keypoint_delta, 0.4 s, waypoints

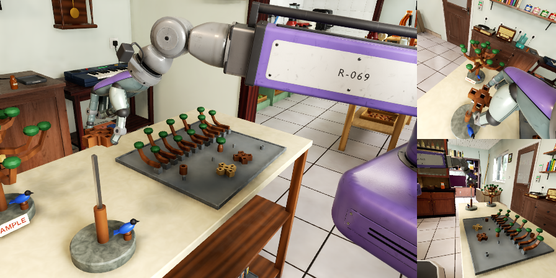R -195 253 559, -19 93 -31, -83 1 56, 34, tips 15 9 122, 15 83 123, 7 33 70, -8 29 64, -17 31 56. Base. Camera 531, 2 42 91, 100 -5 0

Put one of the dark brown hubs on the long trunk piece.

R491514481486501511511500495t501519497i501481499m500500500r500500499l500500501 B500500500
